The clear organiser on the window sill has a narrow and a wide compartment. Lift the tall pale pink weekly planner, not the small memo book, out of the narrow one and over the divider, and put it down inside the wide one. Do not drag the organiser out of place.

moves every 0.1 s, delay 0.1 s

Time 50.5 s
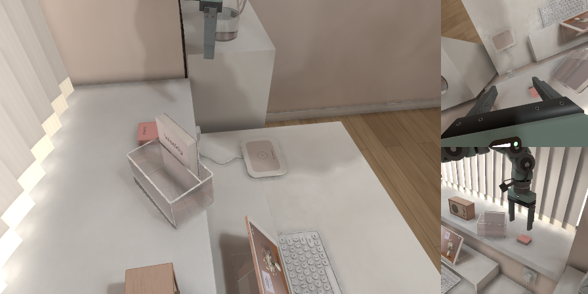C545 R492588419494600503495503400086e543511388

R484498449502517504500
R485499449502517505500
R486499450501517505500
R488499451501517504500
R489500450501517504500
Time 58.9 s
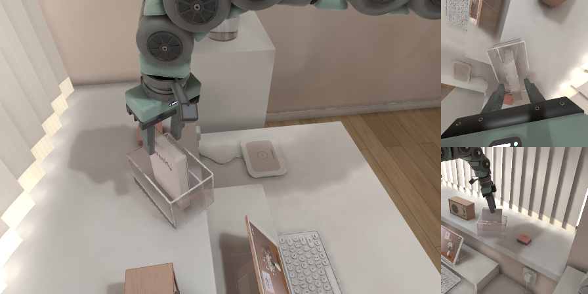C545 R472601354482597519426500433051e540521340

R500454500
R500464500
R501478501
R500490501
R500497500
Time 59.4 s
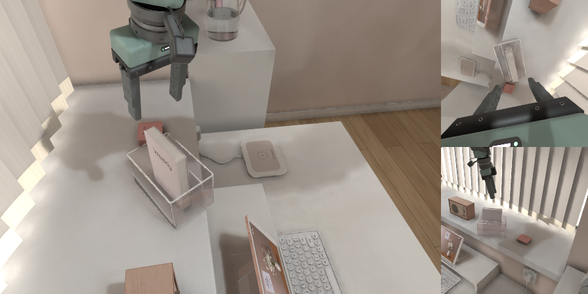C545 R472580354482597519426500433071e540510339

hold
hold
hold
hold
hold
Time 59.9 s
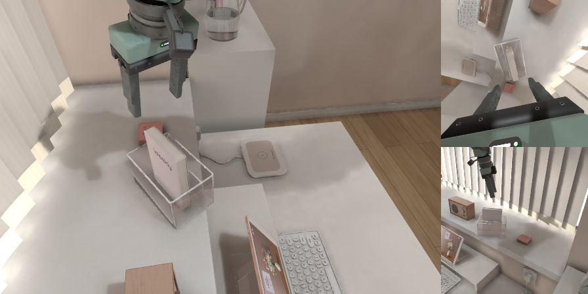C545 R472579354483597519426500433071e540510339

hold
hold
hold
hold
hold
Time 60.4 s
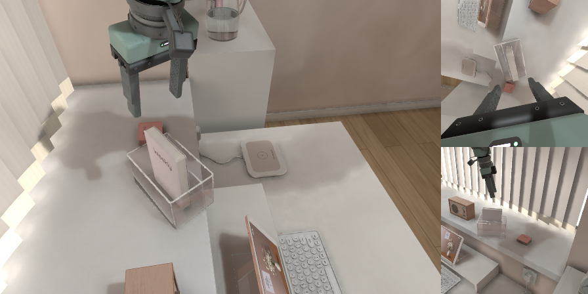C545 R472579354483597519426500433071e540510340

done
